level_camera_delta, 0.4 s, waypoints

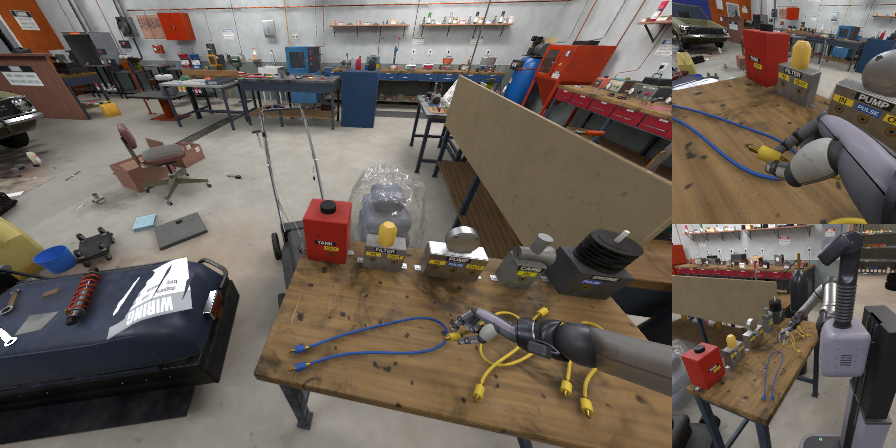R 286 535 237, -67 73 -14, -20 1 98, 4, tips 12 28 105, 13 51 105, 6 38 53, -9 36 46. Base. Camera 618, 0 64 77, 100 0 0

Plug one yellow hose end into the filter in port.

R459476544499560496496t505530486i506471484m500500500r500500500 B500500500
